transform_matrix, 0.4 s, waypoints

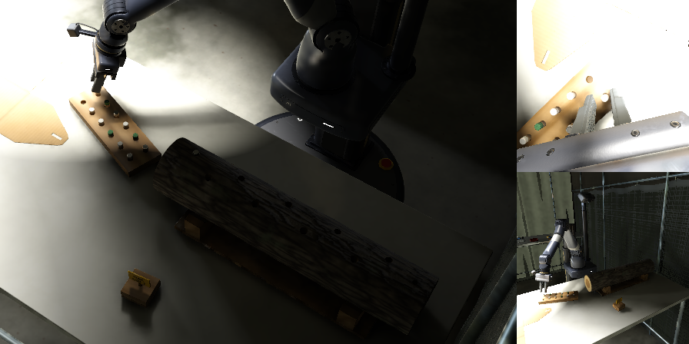R 459 -409 66, 24 -24 -94, -72 -70 -1, 24. Base. Camera 1346 561 1519, -50 -28 -82, -55 84 5
matrix: 0.654 -0.716 0.243 0.459 -0.675 -0.698 -0.241 -0.409 0.342 -0.006 -0.940 0.066; gripper: 0.024
base: 0.000 0.000 0.000

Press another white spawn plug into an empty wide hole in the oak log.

matrix: 0.654 -0.716 0.243 0.459 -0.675 -0.698 -0.241 -0.409 0.342 -0.006 -0.940 0.059
